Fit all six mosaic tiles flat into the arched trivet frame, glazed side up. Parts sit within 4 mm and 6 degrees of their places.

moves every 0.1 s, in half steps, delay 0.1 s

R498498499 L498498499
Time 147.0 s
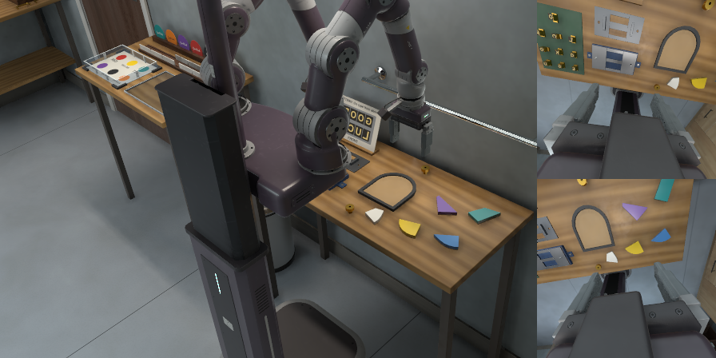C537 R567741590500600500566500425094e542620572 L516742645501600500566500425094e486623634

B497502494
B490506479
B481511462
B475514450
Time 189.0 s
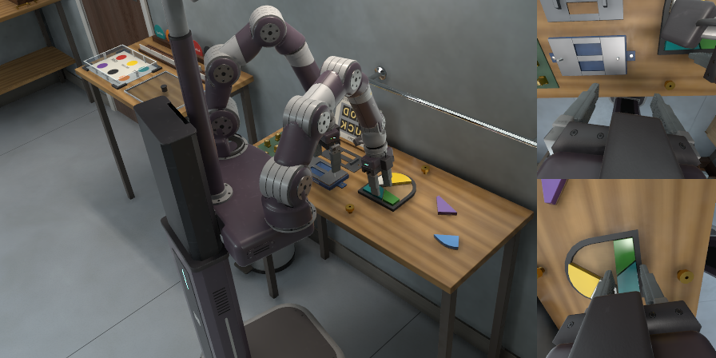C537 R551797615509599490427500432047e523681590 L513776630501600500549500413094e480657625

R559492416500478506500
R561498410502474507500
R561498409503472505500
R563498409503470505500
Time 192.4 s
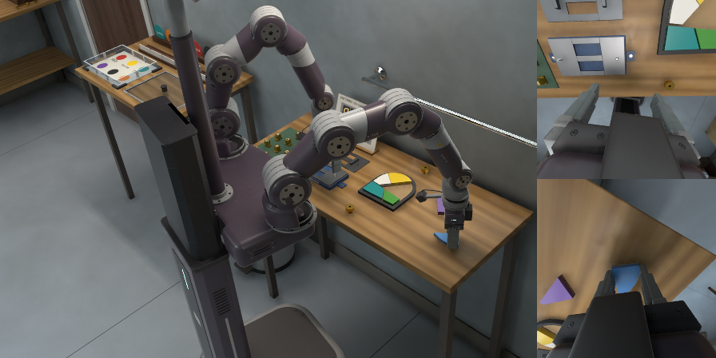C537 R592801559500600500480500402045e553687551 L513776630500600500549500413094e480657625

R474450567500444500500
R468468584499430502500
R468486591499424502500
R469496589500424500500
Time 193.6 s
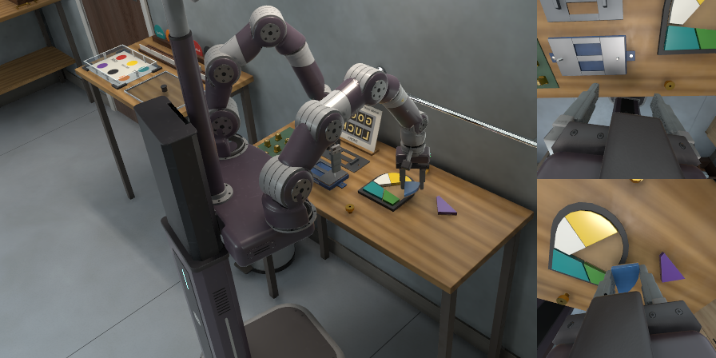C537 R573793611500600499598500480045e537684581 L513776630501600500549500413094e480657625

R483522545502470501500
R491516522503486499500
R498504506501496498500
R498498499
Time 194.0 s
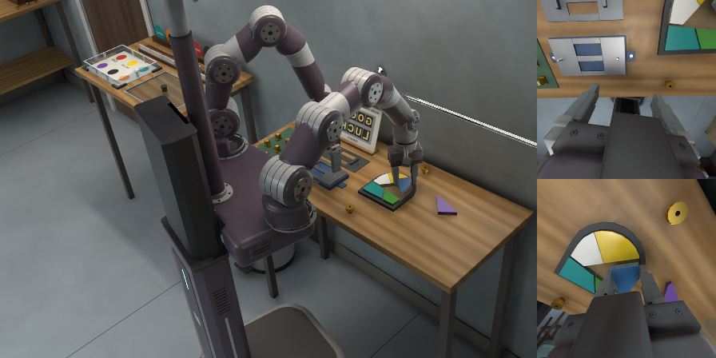C537 R570797622500600500600500506045e535689587 L513776630501600500549500413094e480657625

hold
hold
R499502497
R499506497
R498508499
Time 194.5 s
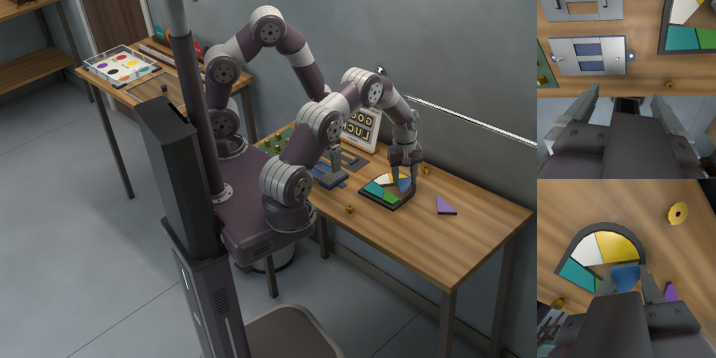C537 R570797622500600500600500506045e535689588 L513776630501600500549500413094e480657625

R498508499
R498506499
R500506500
R500506500
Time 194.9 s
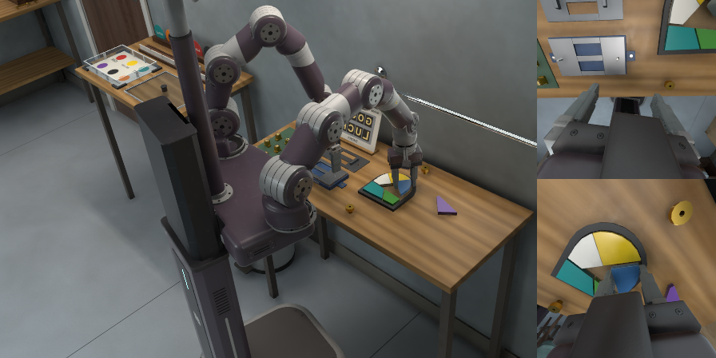C537 R569800622500600500600500506045e536691588 L513776630501600500549500413094e480657625

R501506498
R503504499500498500500
R506502502
R504502501
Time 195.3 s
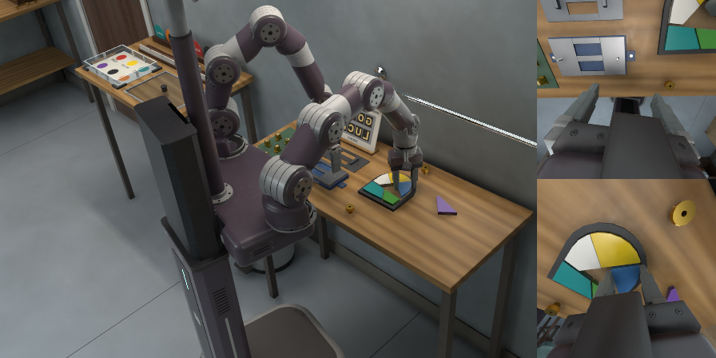C537 R570802622500600500600500507045e536693588 L513776630501600500549500413094e480657625

hold
R499500497
hold
hold
R498500499500500500510
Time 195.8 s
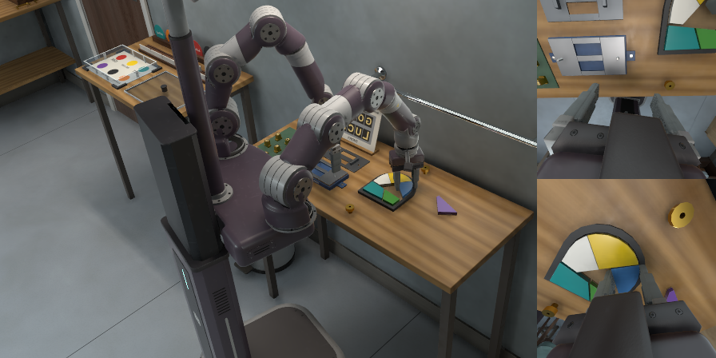C537 R571802622500600500600500507045e537694588 L513776630501600500549500413094e480657625

R498500499500500500506
hold
hold
hold
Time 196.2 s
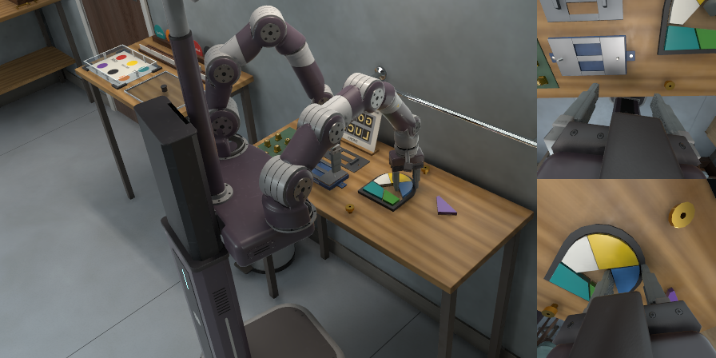C537 R571802622500600500600500507051e537694588 L513776630501600500549500413094e480657625

hold
R499484497
R502470494500498500500
R515464480500494500500
R530468459500488500517
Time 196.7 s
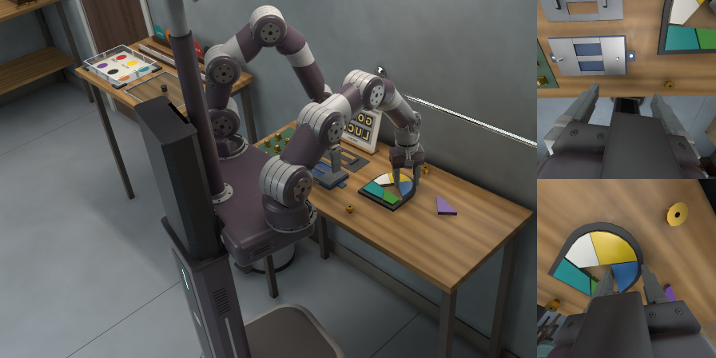C537 R571798621500600500600500509051e536691588 L513776630501600500549500413094e480657625

R550478436500480500500
R563492417500474500500
R568504413500472500500
R565512418500474500500
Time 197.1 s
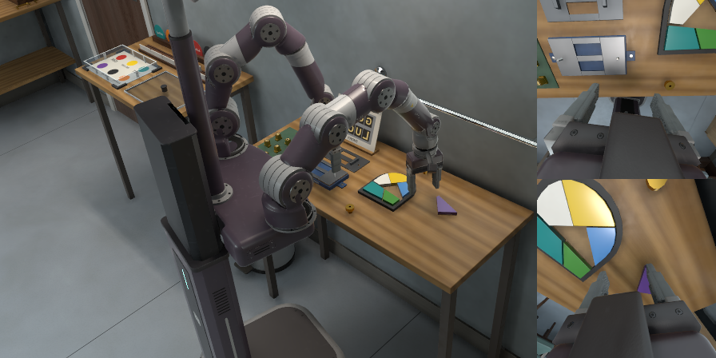C537 R583795606500600501597500525068e542688579 L513776630501600500549500413094e480657625

R548524436498480499500
R533532456499488497500
R516520478499494497500
R502504494
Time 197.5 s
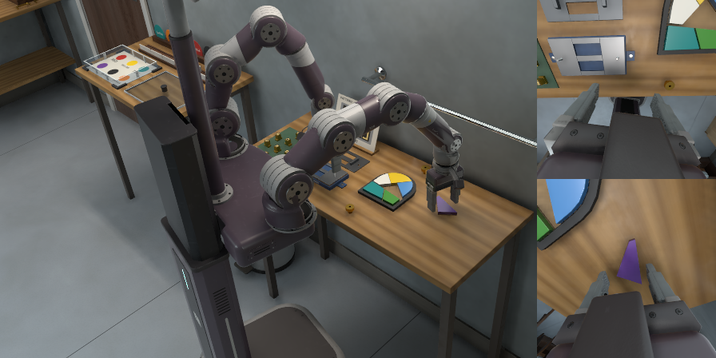C537 R593801594500600500593500537068e549693571 L513776630501600500549500413094e480657625

hold
hold
R500508500500500500492
R500518500
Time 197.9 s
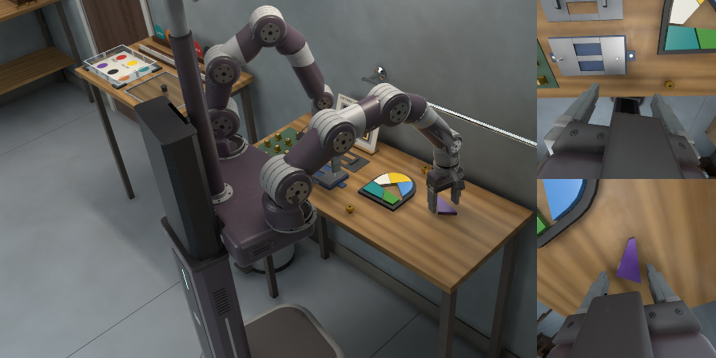C537 R594801594500600500593500538068e550694571 L513776630501600500549500413094e480657625

R500514500
hold
hold
R496498499500500500478
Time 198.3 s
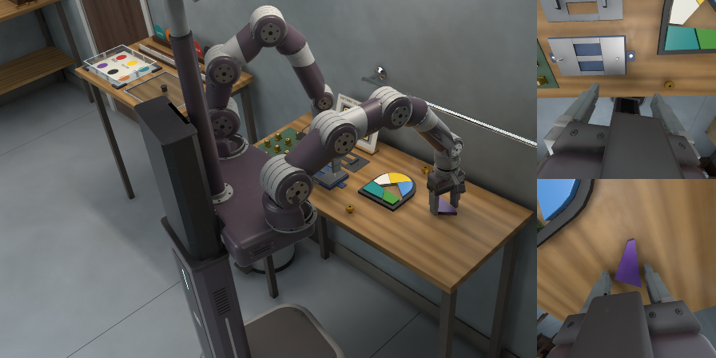C537 R594804594500600500593500538060e550696571 L513776630501600500549500413094e480657625

hold
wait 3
R498500499500500500490
hold
hold
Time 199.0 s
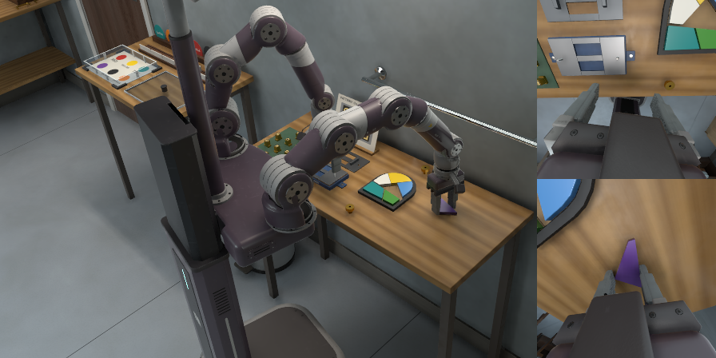C537 R594804594500600500593500538045e550696571 L513776630501600500549500413094e480657625

R497476501500518500500
R492456504500538500500
R483452513500558500500
R472460522500574500500
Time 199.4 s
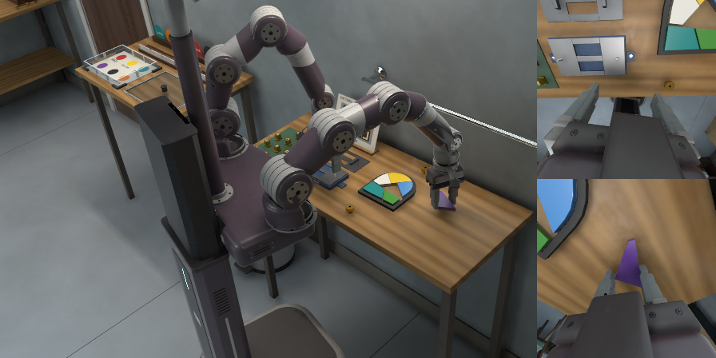C537 R593798595500600500598500518045e549692571 L513776630500600500549500413094e480657625

R466472527500580500500
R464484528500580500500
R464490528502582501500
R468492527502582501500
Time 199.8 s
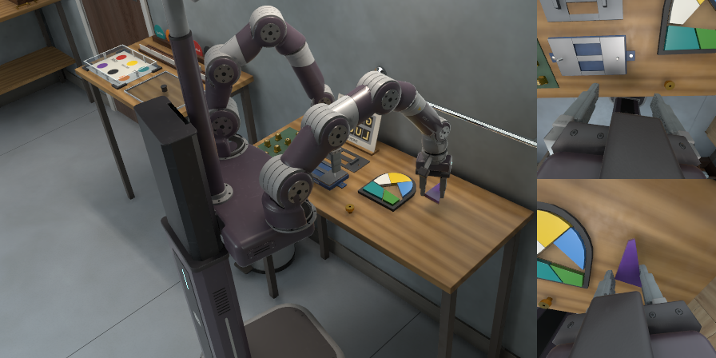C537 R586793601500600500591500458045e544686574 L513776630501600500549500413094e480657625

R469496526500582500500
R469496526500582500500
R467498525502582501500
R467498525502582501500
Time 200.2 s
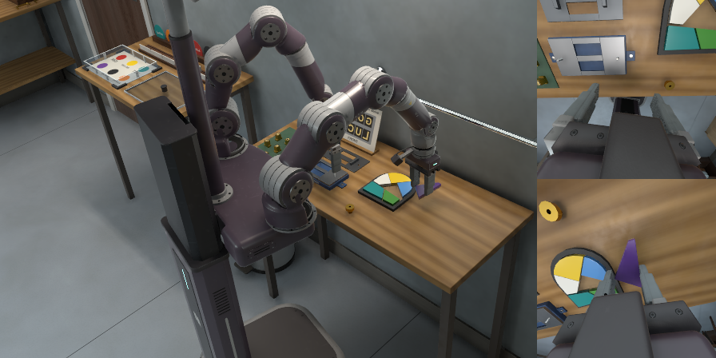C537 R579792607500600500548500412045e540684577 L513776630501600500549500413094e480657625

R469498526501582498500
R466498527501582498500
R466498527502580501500
R466500527502580501500
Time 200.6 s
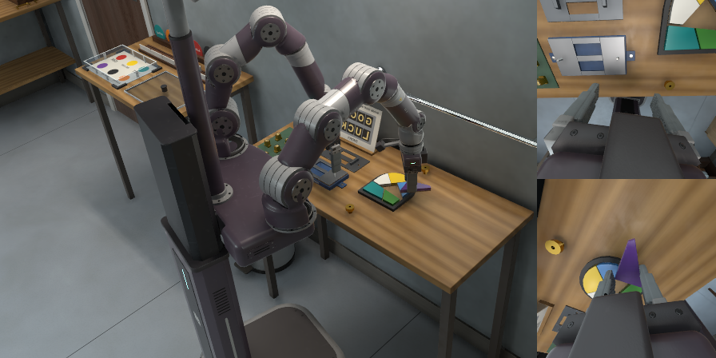C537 R571792613501600500487500401045e536683581 L513776630501600500549500413094e480657625

R463504530500582500500
R460508531500582500500
R463514530502574501500
R469518526502562501500
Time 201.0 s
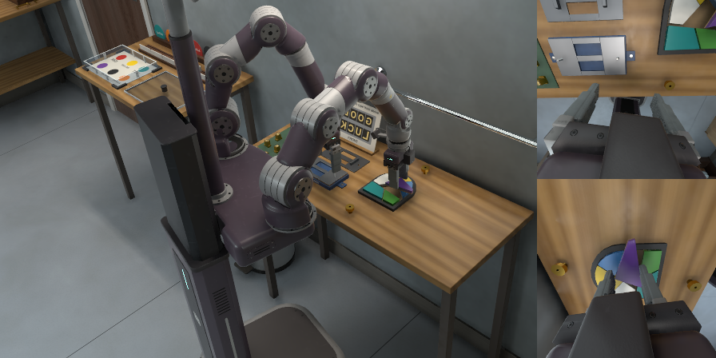C537 R564794618500600499437499422045e532683586 L513776630501600500549500413094e480657625

R480512515500536500500
hold
R498498499
hold
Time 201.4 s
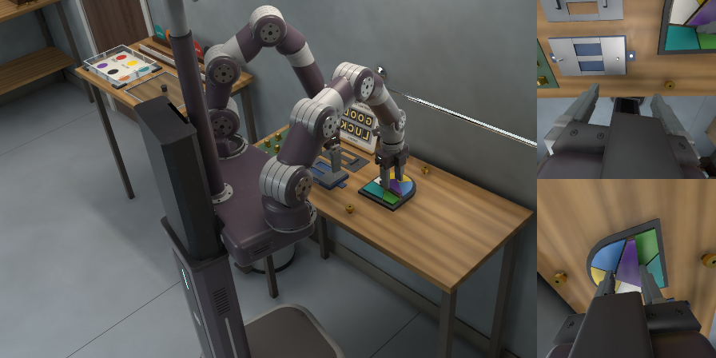C537 R560797622500600500417499444045e530685589 L513776630501600500549500413094e480657625

hold
R498502499
R498506499
R500508500
R500508500
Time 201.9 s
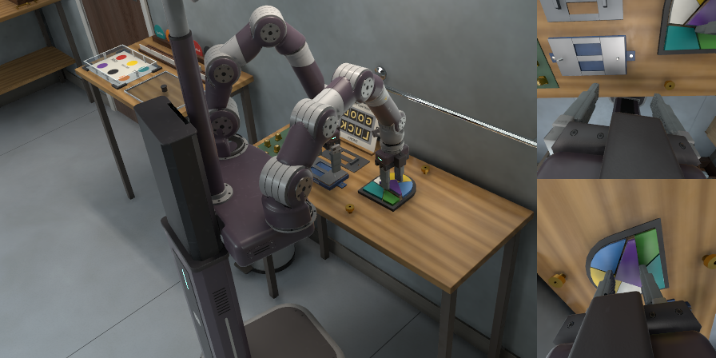C537 R560798622500600499417499444045e530686589 L513776630501600500549500413094e480657625

R498508499
R498508499
R498504499
R499502497
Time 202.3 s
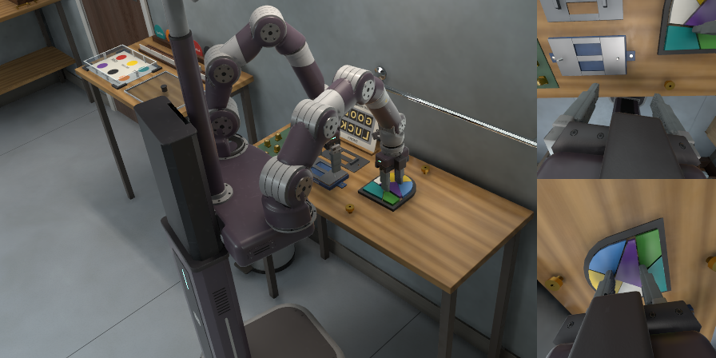C537 R560800622500600499417499444045e531688589 L513776630501600500549500413094e480657625

R499502497
R498502499
R498498499
hold
hold
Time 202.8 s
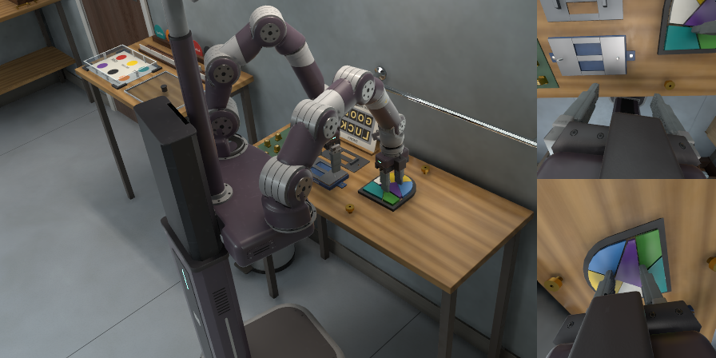C537 R560800622500600500417500444045e531688589 L513776630501600500549500413094e480657625

hold
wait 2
R501498498500500500510
R501498498501500498506
R498498499
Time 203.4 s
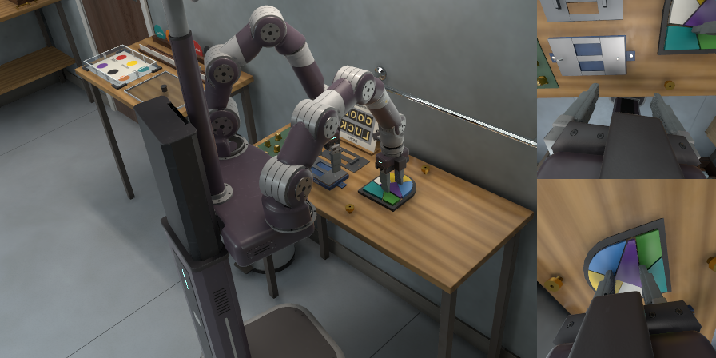C537 R560800622500600499417499444045e531688589 L513776630501600500549500413094e480657625

hold
hold
hold
R499484497
R499468497
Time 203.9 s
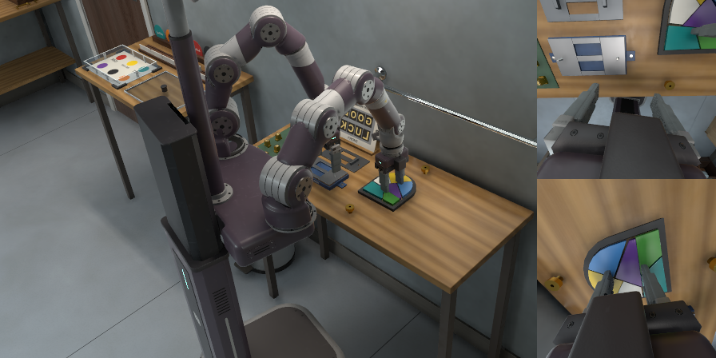C537 R560800622500600500417500444051e531688589 L513776630501600500549500413094e480657625

R494450494
R489434488500500500540
R480420479499500502540
R472414470499500502540
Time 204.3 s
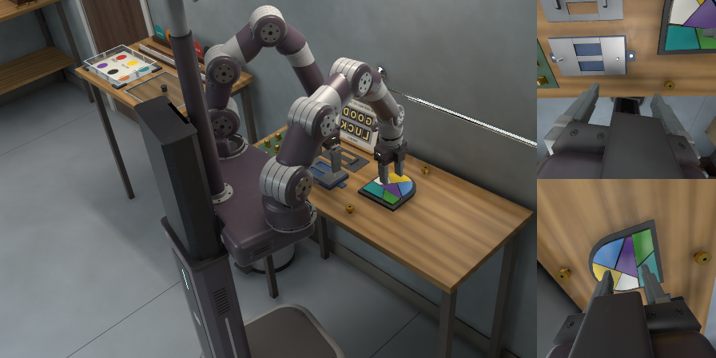C537 R559790621501600500417501444053e528680586 L513776630501600500549500413094e480657625

R473424468500500500511
R477444474
R488470486
R495490496
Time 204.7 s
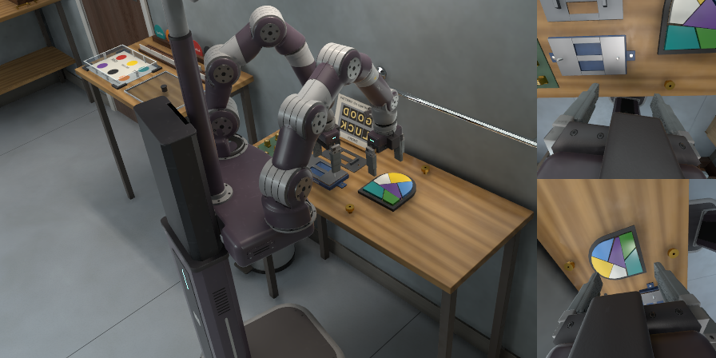C537 R554774615501600501417501444094e521666579 L513776630501600500549500413094e480657625

R498498499
hold
hold
hold
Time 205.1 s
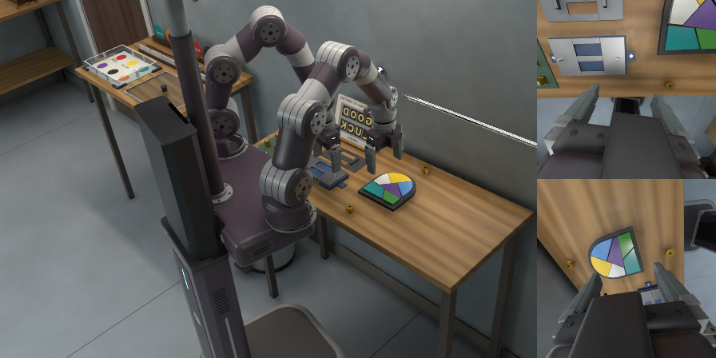C537 R554773615500600500417500444094e521665578 L513776630501600500549500413094e480657625

hold
hold
hold
hold
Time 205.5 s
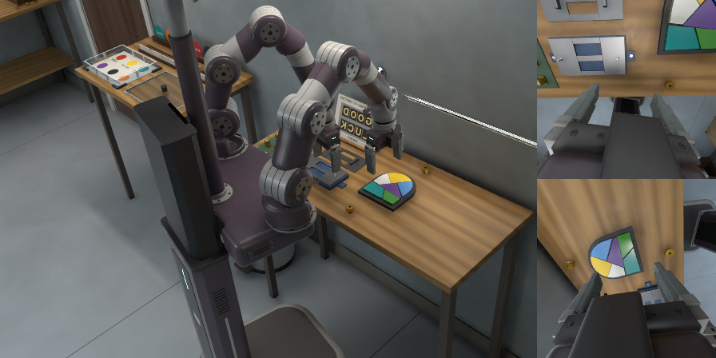C537 R553773615500600500417500444094e521665578 L513776630501600500549500413094e480657625

hold
hold
hold
hold
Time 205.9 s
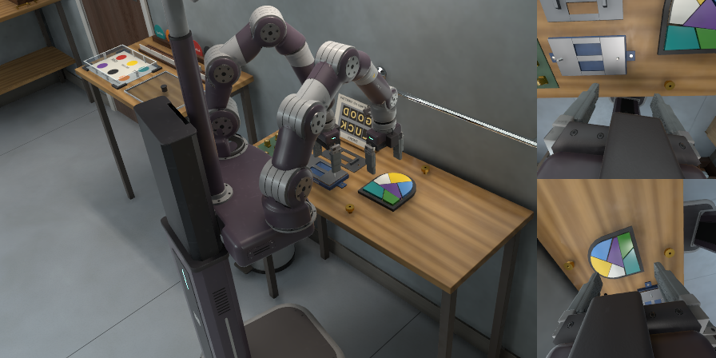C537 R553773615500600500417500444094e521665578 L513776630501600500549500413094e480657625

done
